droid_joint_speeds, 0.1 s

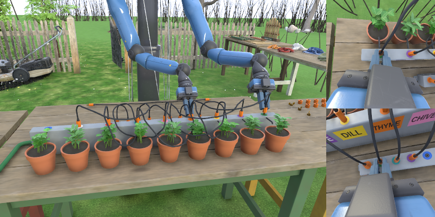R joints -43 21 67 -33 -59 54, 582 109 73, 68 0 -73, -1 -100 0, 12. L joints 25 29 66 27 -62 -41, 705 406 139, 66 -13 -74, -18 -98 1, 12. Torso joints 749. Base. Camera 1506 -200 518, -90 18 -40, 18 98 2

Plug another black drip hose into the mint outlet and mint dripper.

[0.03, 0.20, -0.61, -0.02, 0.20, 0.11, 1.00, -0.02, 0.18, -0.61, -0.01, 0.26, -0.12, 1.00, -0.002, 0.000, 0.000, 0.00]
